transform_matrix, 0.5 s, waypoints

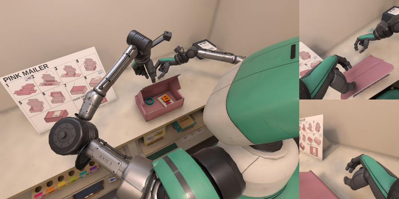R 639 -33 86, -19 66 -73, 97 25 -2, 19, tips 16 31 124, 24 65 125, 6 65 125, -10 40 66, -21 39 59. L 517 64 214, -27 -16 -95, -96 7 27, 44, tips 15 -18 125, 23 -76 125, 6 -76 126, -10 -40 66, -22 -39 60. Base. Camera 61 274 678, 58 -25 -77, -45 -89 -5
right matrix: -0.175 0.967 -0.186 0.639 0.709 0.255 0.658 -0.033 0.683 -0.017 -0.730 0.086; gripper: 0.019; thumb: 0.016 0.031 0.124; index: 0.024 0.065 0.125; middle: 0.006 0.065 0.125; ring: -0.010 0.040 0.066; little: -0.021 0.039 0.059
left matrix: -0.026 -0.962 -0.273 0.517 -0.985 0.071 -0.159 0.064 0.172 0.265 -0.949 0.214; gripper: 0.044; thumb: 0.015 -0.018 0.125; index: 0.023 -0.076 0.125; middle: 0.006 -0.076 0.126; ring: -0.010 -0.040 0.066; little: -0.022 -0.039 0.060
base: 0.000 0.000 0.000

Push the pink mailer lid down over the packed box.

right matrix: -0.118 0.982 -0.146 0.646 0.655 0.188 0.732 -0.008 0.746 -0.009 -0.666 0.060; thumb: 0.015 0.029 0.125; index: 0.024 0.065 0.126; middle: 0.006 0.065 0.126; ring: -0.010 0.040 0.065; little: -0.021 0.039 0.060
left matrix: 0.074 -0.953 -0.293 0.497 -0.991 -0.038 -0.128 0.036 0.111 0.300 -0.948 0.211; thumb: 0.015 -0.017 0.125; little: -0.021 -0.039 0.059
